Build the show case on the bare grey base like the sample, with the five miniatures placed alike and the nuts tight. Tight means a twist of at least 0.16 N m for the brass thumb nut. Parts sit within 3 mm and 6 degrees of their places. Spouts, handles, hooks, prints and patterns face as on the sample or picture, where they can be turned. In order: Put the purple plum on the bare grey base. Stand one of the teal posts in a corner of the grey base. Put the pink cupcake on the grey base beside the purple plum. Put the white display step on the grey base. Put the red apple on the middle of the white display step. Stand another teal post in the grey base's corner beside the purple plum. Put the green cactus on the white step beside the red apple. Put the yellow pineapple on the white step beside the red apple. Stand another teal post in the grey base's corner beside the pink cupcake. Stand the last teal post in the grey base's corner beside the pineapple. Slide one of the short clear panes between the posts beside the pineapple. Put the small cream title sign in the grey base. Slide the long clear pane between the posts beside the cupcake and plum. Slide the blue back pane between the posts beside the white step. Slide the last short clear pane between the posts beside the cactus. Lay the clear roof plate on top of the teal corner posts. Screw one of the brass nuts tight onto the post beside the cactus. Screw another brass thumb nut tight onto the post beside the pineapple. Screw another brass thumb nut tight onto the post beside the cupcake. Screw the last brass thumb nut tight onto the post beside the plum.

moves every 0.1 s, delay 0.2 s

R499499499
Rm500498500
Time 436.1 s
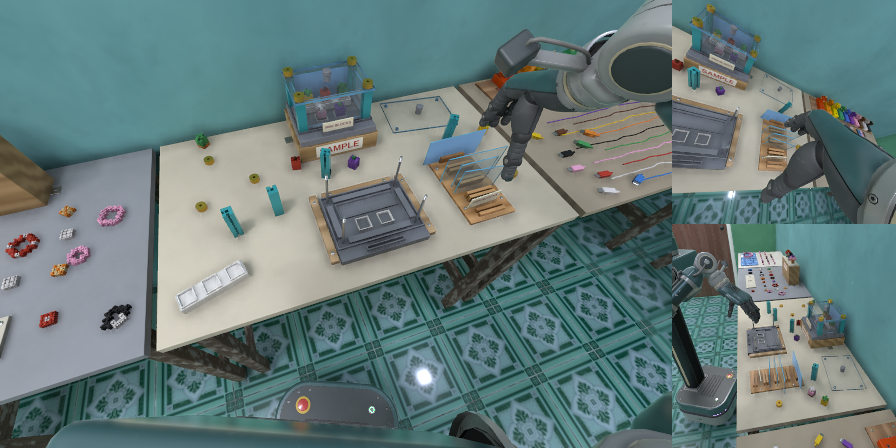C557 R562573333499600499506501600096t515488623i521606624m504606625r487607622l472604602e619563264 E503557

Ri498500500m500481499r500489501l500498501
Ri496500500m500456485r500458494l502476507
Ri495500500m502445462r502437467l506446496
Rm502460457r503450448l507440468
Ri498500500m502483470l505463455
Rl501489465
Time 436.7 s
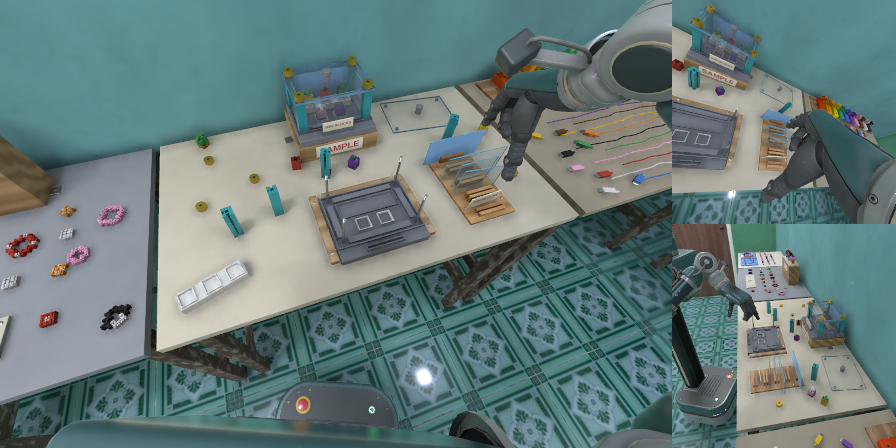C557 R562573333499600499506501600076t515488623i517605624m505552599r489549602l476561605e619563264 E503557

Rm500499494l500500486
Ri500499500m500500495r500501495l500501494
R495503501t500506501i500494501
R489507504500499500500t500511501i500489501
R481514508500496500500t500512501i500486501
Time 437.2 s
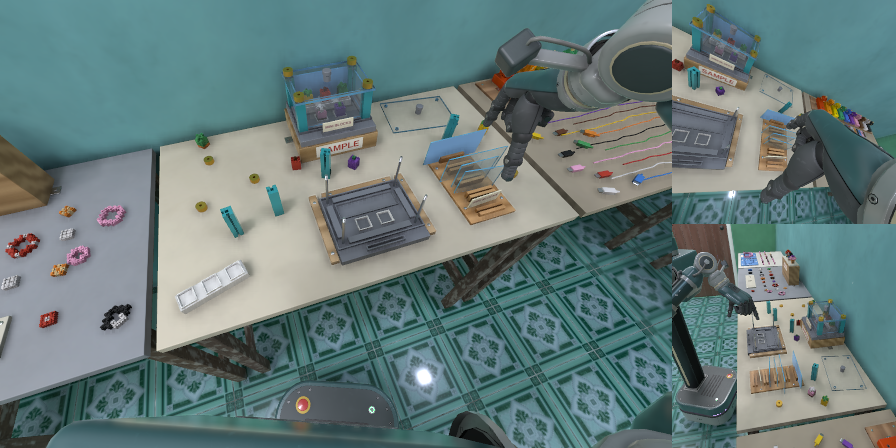C557 R562573333499600499506501600071t515488623i515604624m506543575r490540568l479539561e619563264 E503557

R474521513500494500500t500513500i500486500
R469525515500493500500t500512500i500487500
R467526516500492500500t500513500i500487500
R466526516501491500500t500513500i500488500
R466527516501490500500t500511500i500495500
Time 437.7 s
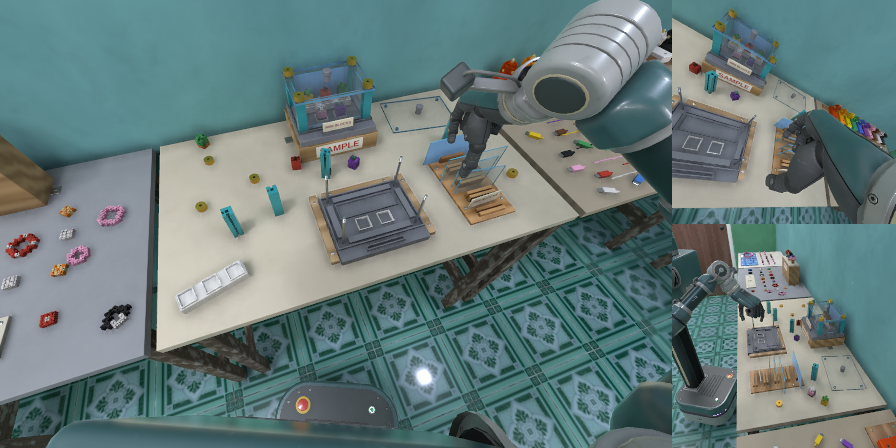C557 R549583340499600498496502600040t515508624i516583625m506543574r490540566l479539560e614569272 E503557

R467527516500491500500t500508500i500495500
R468525516500492500500t500502499i500494499r500500499l500500499
R473521513501494500500t501516496i502479495m500500497r500500497l500500498
R480516509501497500500t500499500i499500500m500501500r499500500l501500500
R489508504t501511498i501492498m500500499r500500499l501500499
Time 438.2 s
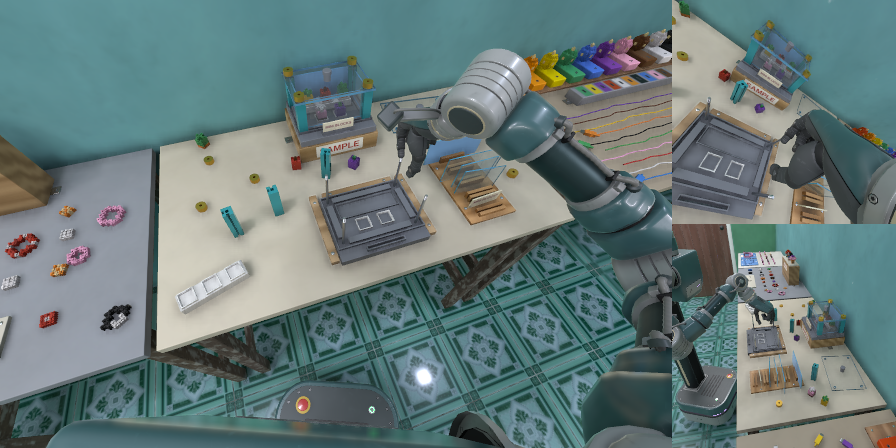C557 R532598348500600498480502598021t515521624i516570625m506543574r490540566l478539559e604578282 E503557

R495503501t499494502i498510502m500500502r500500501l500500501
Rr500500501
R499499499i499508502
hold
hold
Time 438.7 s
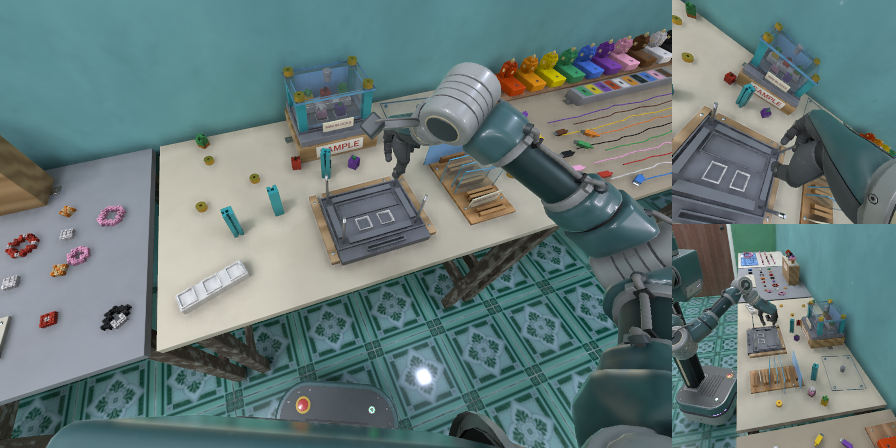C557 R528601351500600499479501598019t515523624i515570625m506543574r490540566l478539559e600581285 E503557

hold
R498498499
hold
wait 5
R496503506500502500500t501499500i500501500
R492507514500505500500
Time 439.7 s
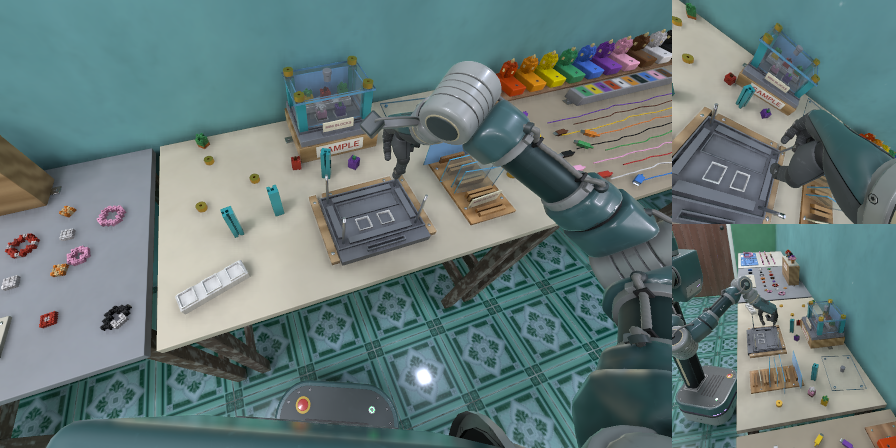C557 R528601351500600499479501598021t515522625i515572626m506543574r490540566l478539559e600581285 E503557

R488510522500511500500t500499500
R485512526500515500500
R485512527501517499500
R487512525501517499500e474502518
R488511523501517500500
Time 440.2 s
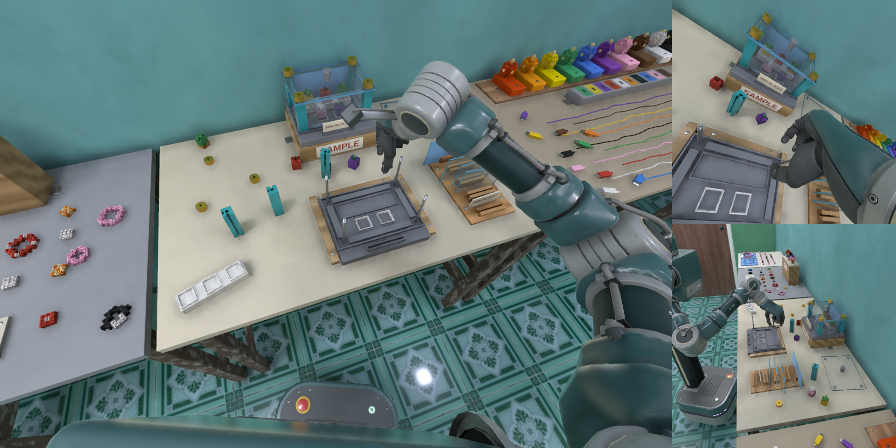C557 R524605359499600498493501600022t515521624i515573626m506543574r490540566l478539559e592583292 E503557

R488511522501518500500
R487511523501518500500
R486512524500517499500
R487516524500517499500
R488521522501516500500
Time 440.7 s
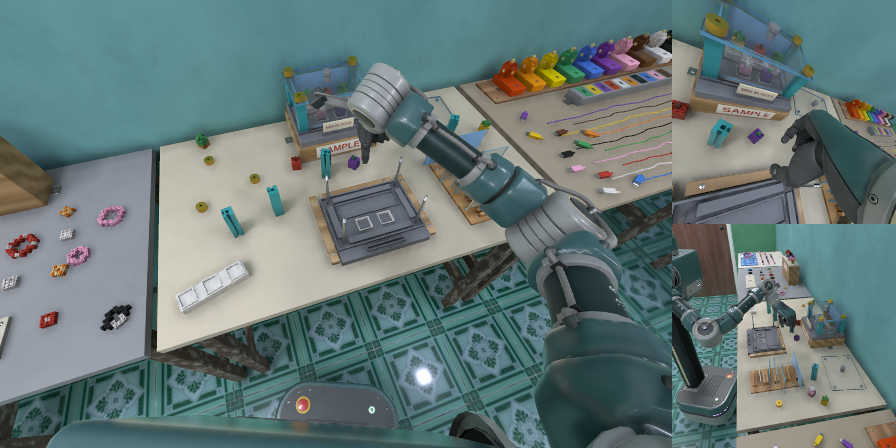C557 R517612373500600499526501597022t515521624i515573626m506543574r490540566l478539559e577585301 E503557

R492522513501511500500
R496519504501505500500
R499511500
hold
R499499499
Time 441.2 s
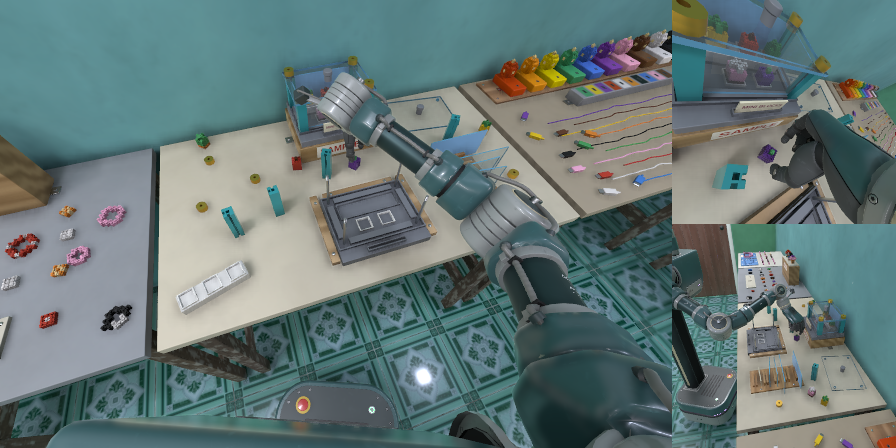C557 R513622382500600500547500588022t515521624i515573626m506544574r490540566l478539559e564587304 E503557

hold
hold
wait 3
R500508503500505500500
R501518507500508500500
R500523505500506500500e491504501
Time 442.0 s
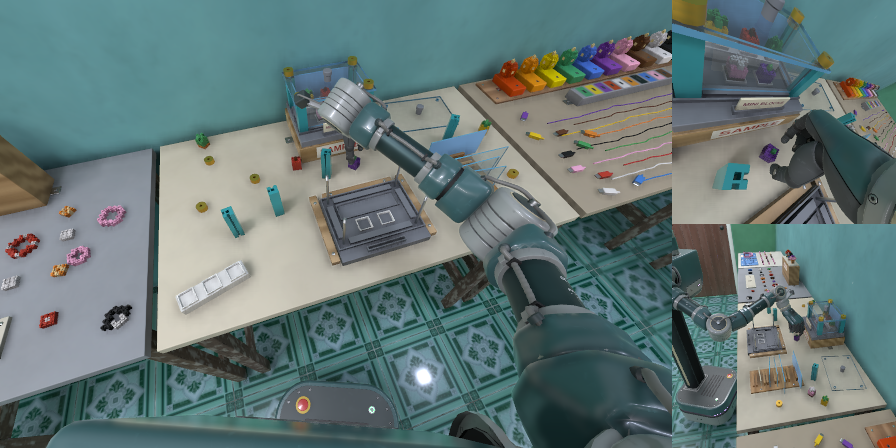C557 R513623382500600500548500588022t515521624i515573626m506543574r490540566l478539559e563588304 E503557

R501522501
R500513499
hold
R499501499
hold
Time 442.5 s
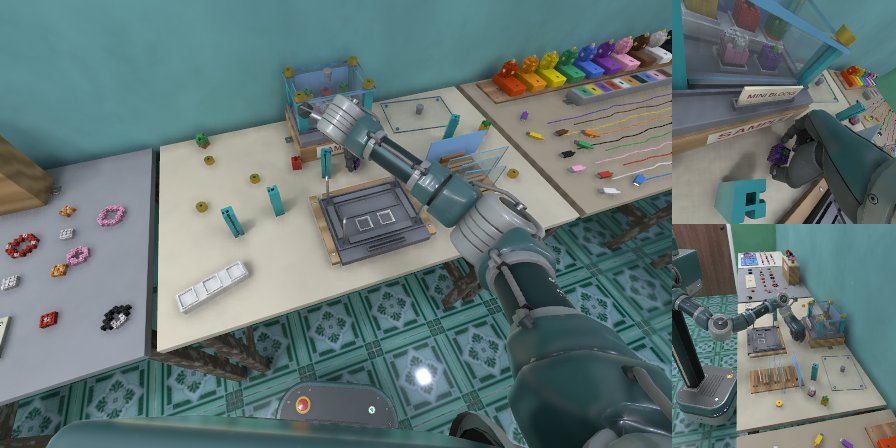C557 R513632384500600500554500584022t515521624i515573625m506543574r490540566l478539560e560590304 E503557

Rt500503500i499497500
Rt500505500i500495500
Rt500506500i500494500
R499501499t500505500i500494500
Rt500505500i500493500
Rt500505500i500493500
Rt500505500i501492499
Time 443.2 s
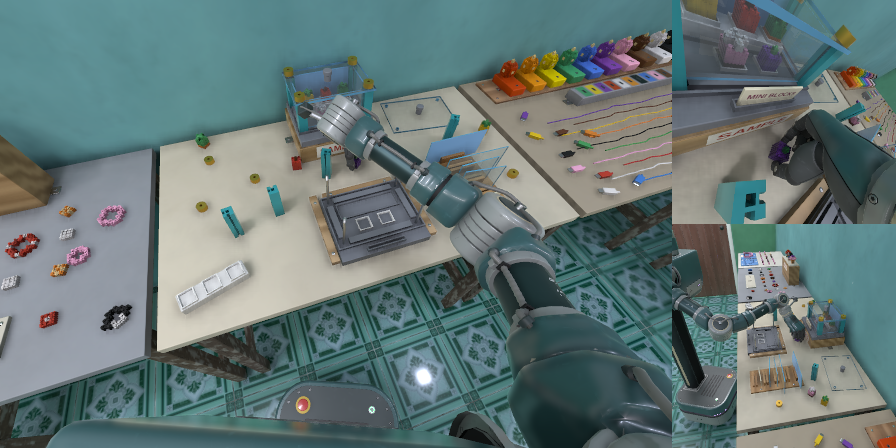C557 R514632384500600501554500584015t515527625i515569626m506543574r490540566l478539560e560590304 E503557

Rt500504500i501491499
Rt500502499i501493498
Rt501507497i502489497m500500498r500500498l501500499
Rt501513496i502485496m500500497r500500497l501500497
Rt501514496i502486496m500500497r500500497
Rm500500497r500500497l501500497
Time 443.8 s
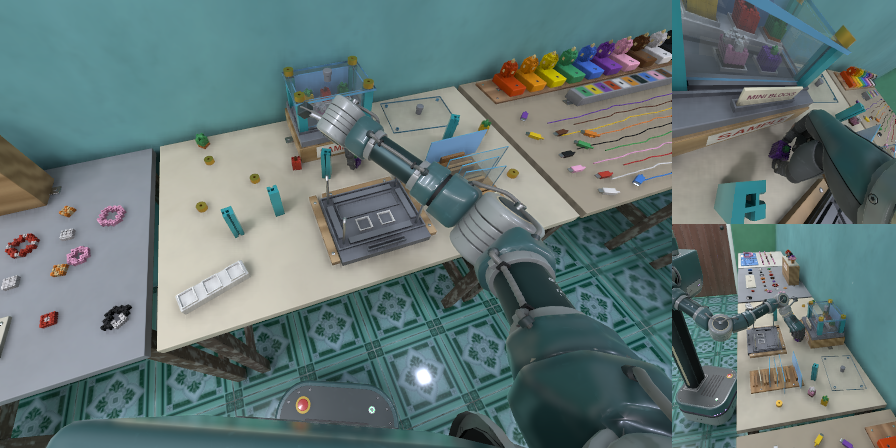C557 R514632384500600501554499584010t515529624i515564626m506544574r490540566l479539559e560590304 E503557

Rm500500497r500500497
Rm500500497r500500497l501501498
Rm500500497r500500497l500500498
hold
R499500498m500500497r500501497l500500498
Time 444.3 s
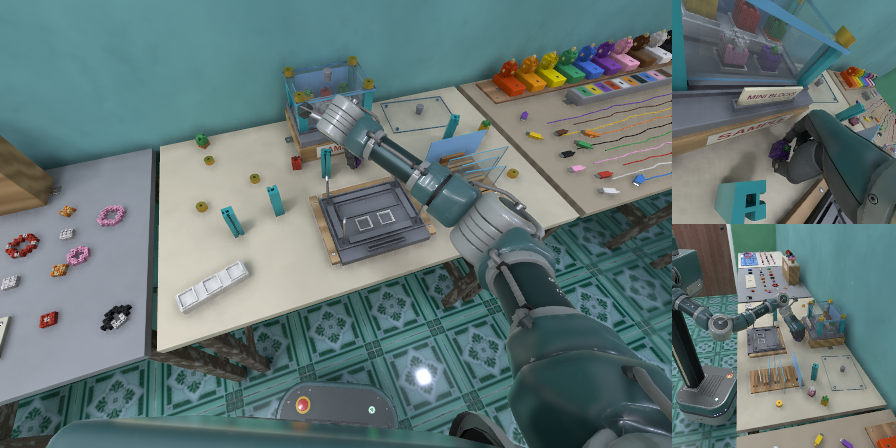C557 R514632384500600501554499584009t515530624i515564626m506544568r490540560l479540554e560590304 E503557

R499492497499498500500
R501483493499496500500m500500497l500501498
R506476481500491500500
R511477467500485500500t502513496m500501498r500501499l500501499
R513481462500482499500
R511484463500481499500e540497482
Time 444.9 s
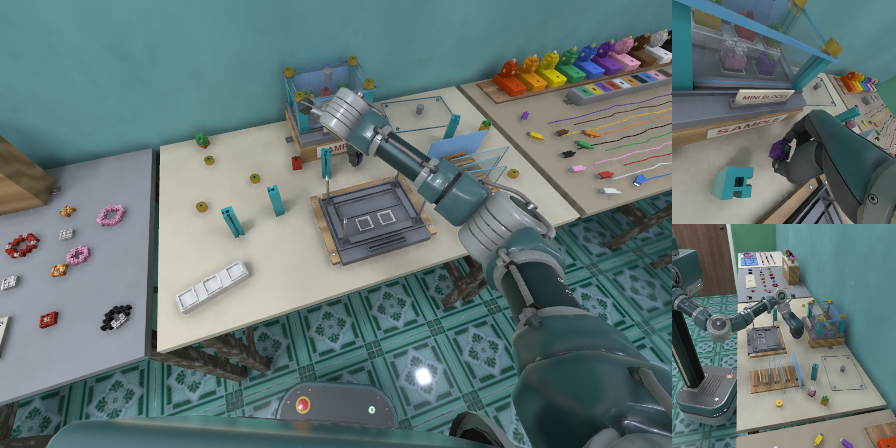C557 R515626380500600500548500588009t515530624i515564626m506544564r490541557l478540552e566589303 E503557

R510486465500481500500r499502499l500501499e537495482
R510487467499481500500e536495480
R510488467499481500500e534494479
R510488467500481500500
R510489465500481500500
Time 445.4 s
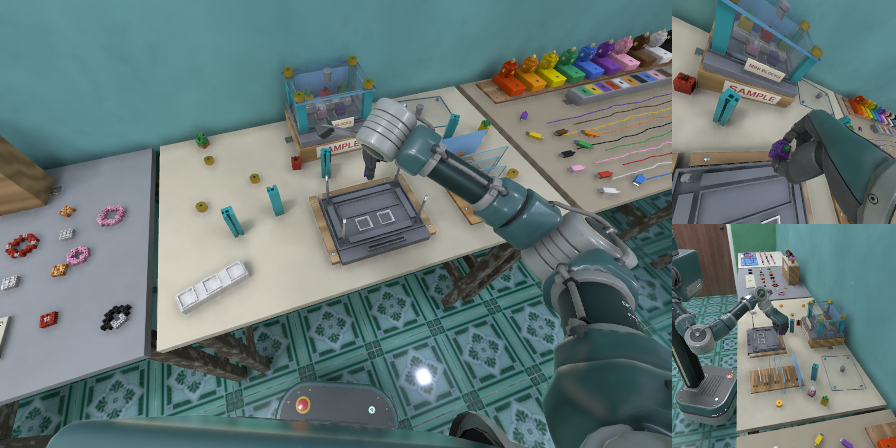C557 R521618362500600500516500599009t516530624i515564626m506545563r490543556l478542551e586588293 E503557

R510493465499481500500
R510508467499482500500
R509524472499484500500
R505528483500488500500
R501523494500494500500
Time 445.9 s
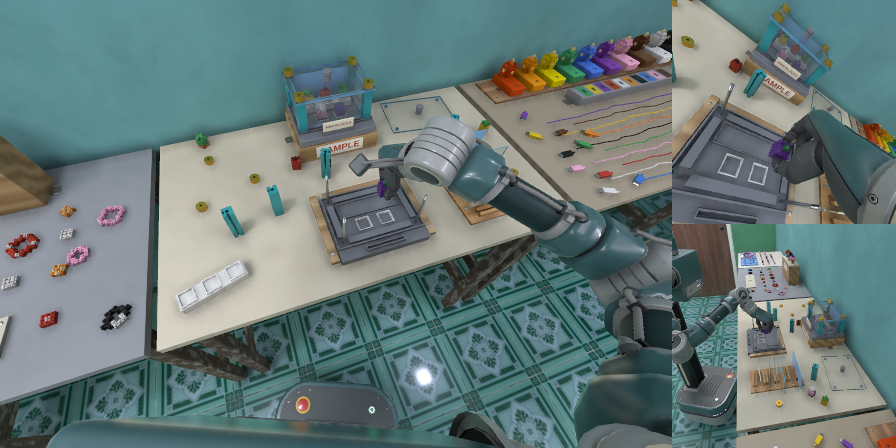C557 R527615344500600500481500598009t516530624i515564626m506545563r490543556l478542550e603585279 E503557

R499513499500498500500
hold
R499500499500500500500
hold
hold
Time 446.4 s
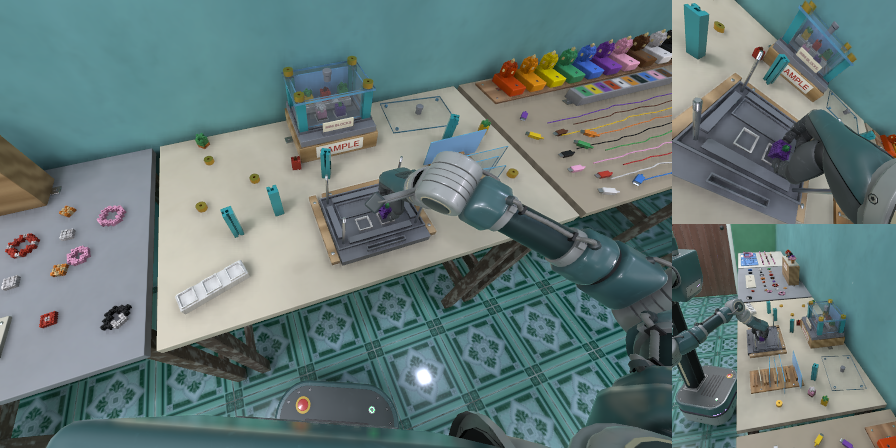C557 R529625340500600500469500595009t516530624i515564626m506545563r490543556l478542550e607587272 E503557

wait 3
R499501499
R499503500
R499505501
R499505501
R500505500
R500506499
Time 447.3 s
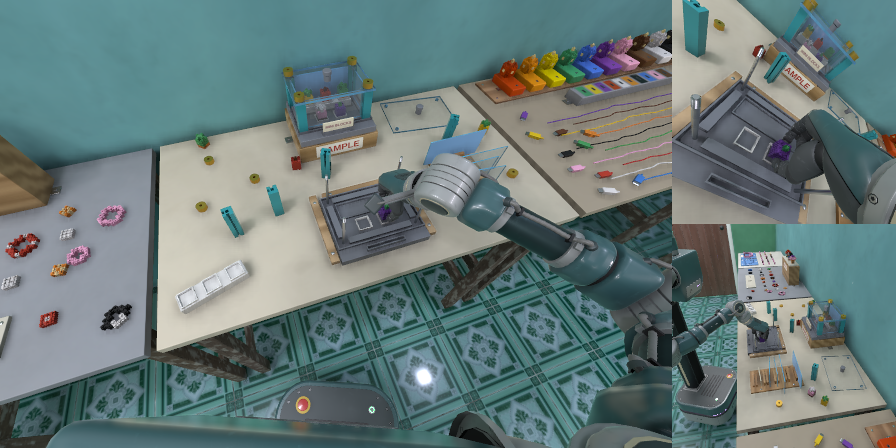C557 R528627340500600500469500595009t516530624i515564626m506545563r490543556l478542550e606588272 E503557

hold
Rt500512497
hold
R500506498
hold
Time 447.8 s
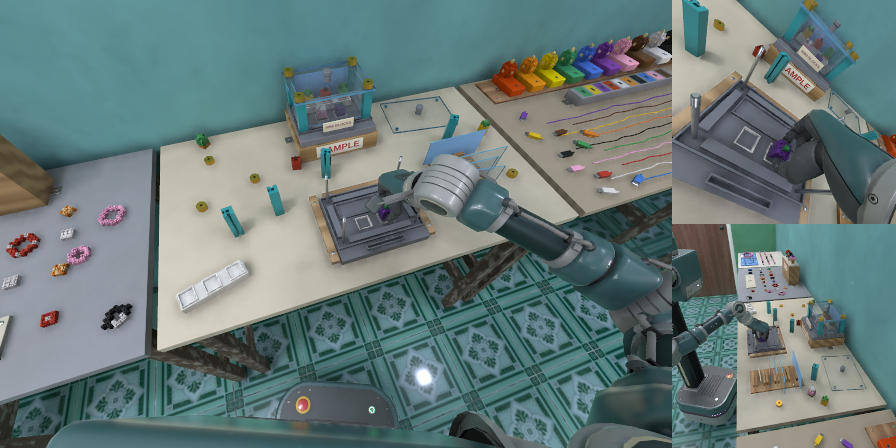C557 R528627341499600500469500595009t516530624i515564626m506545563r490543556l478542550e606588273 E503557

hold
R500500498
R500496498
R500495499
hold
Rt501514497
hold
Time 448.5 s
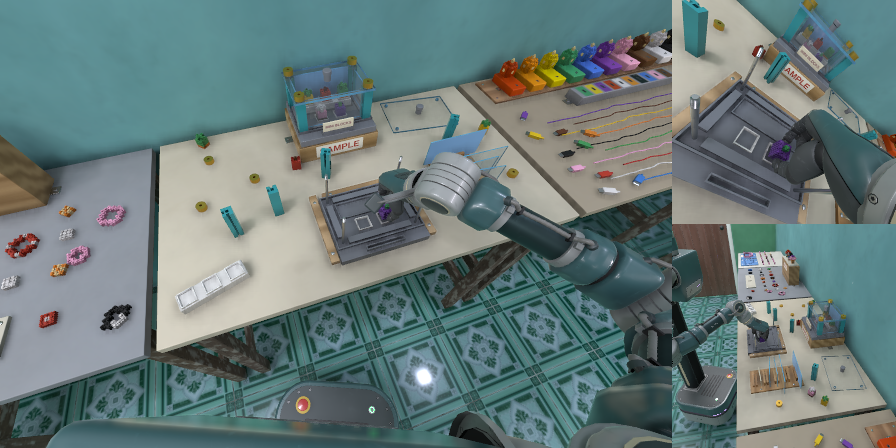C557 R529626340500600500469500595009t515530624i515563626m506545563r490543556l478542550e606588272 E503557

R499499499
hold
hold
hold
hold
hold
